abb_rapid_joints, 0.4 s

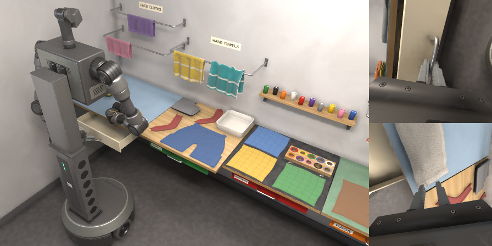R joints 13 19 -88 108 83 -68 -83, 367 -111 860, 59 2 -81, 81 -3 58, 26. L joints -19 10 -71 47 61 16 -42, 179 146 692, 87 -21 -45, -46 1 -89, 10. Torso joints 917. Base. Camera -884 -1323 2112, 68 42 -60, 54 -84 3
T_ROB_R: MoveAbsJ [13.0,18.7,-88.0,107.7,83.1,-67.6,-83.0], vmax, fine, tool0;
T_ROB_R: g_MoveTo 26.3;
T_ROB_L: MoveAbsJ [-18.8,10.1,-71.3,47.2,61.0,16.3,-42.0], vmax, fine, tool0;
T_ROB_L: g_MoveTo 9.7;
Set_torso [917.4];
Set_base [0.0,0.0,0.0];

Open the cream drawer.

T_ROB_R: MoveAbsJ [12.8,18.6,-88.1,107.8,83.9,-67.3,-83.8], vmax, fine, tool0;
T_ROB_L: MoveAbsJ [-20.2,10.1,-71.2,46.6,62.0,17.1,-42.1], vmax, fine, tool0;
T_ROB_L: g_MoveTo 0.0;
Set_base [0.3,0.0,0.0];
